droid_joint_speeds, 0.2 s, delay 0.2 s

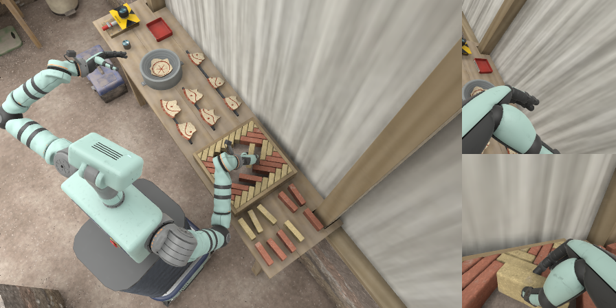R joints 27 12 -24 106 15 -106 136, 549 -148 912, 53 30 -79, 49 -87 0, 11, tips 13 23 104, 13 55 105, 6 38 52. L joints -36 86 77 130 113 -56 136, 377 334 1322, 56 -82 -10, -74 -55 38, 81, tips 13 10 103, 18 -89 104, 3 -89 105. Torso joints 280. Base. Camera 20 -487 2343, 30 26 -92, 65 -76 0

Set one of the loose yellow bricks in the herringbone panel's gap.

[-0.05, 0.08, -0.12, -0.17, -0.11, 0.26, 0.08, 1.00, 0.000, 0.000, 0.000, 0.000, 0.000, 0.000, 0.000, 0.000, 0.000, 0.00, 0.00, -0.01, 0.00, -0.01, 0.01, -0.01, 0.00, 0.000, 0.000, 0.000, 0.000, 0.000, 0.000, 0.000, 0.000, 0.000, 0.002, 0.000, 0.000, 0.00]
